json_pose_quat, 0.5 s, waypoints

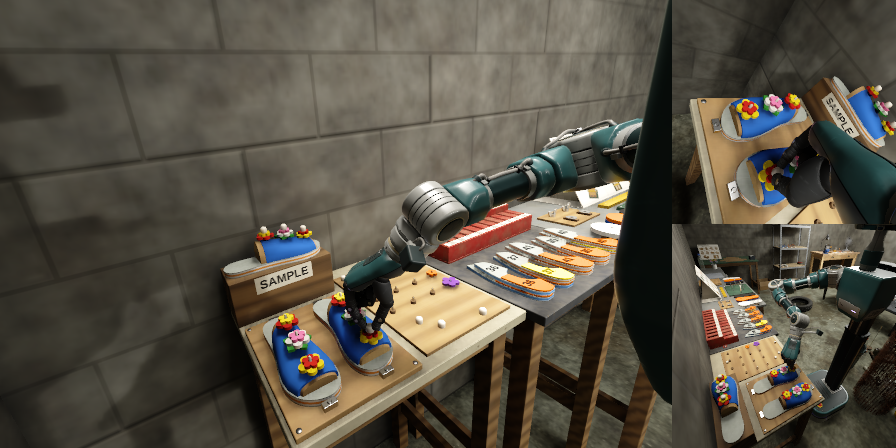R 434 76 85, 1 0 -100, 71 70 1, 0, tips 15 36 123, 16 58 125, 7 45 63, -10 43 56, -22 42 51. Base. Camera 39 289 419, 87 -38 -32, -42 -90 -10
{"arm": {"position": [0.434, 0.076, 0.085], "rotation": [0.003, 0.386, 0.922, 0.002], "gripper": 0.000, "thumb": [0.015, 0.036, 0.123], "index": [0.016, 0.058, 0.125], "middle": [0.007, 0.045, 0.063], "ring": [-0.010, 0.043, 0.056], "little": [-0.022, 0.042, 0.051]}, "base": [0.000, 0.000, 0.000]}

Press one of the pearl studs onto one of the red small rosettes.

{"arm": {"position": [0.434, 0.076, 0.084], "rotation": [0.000, 0.386, 0.922, -0.001], "thumb": [0.019, 0.063, 0.112], "index": [0.021, 0.032, 0.112], "little": [-0.021, 0.041, 0.051]}}
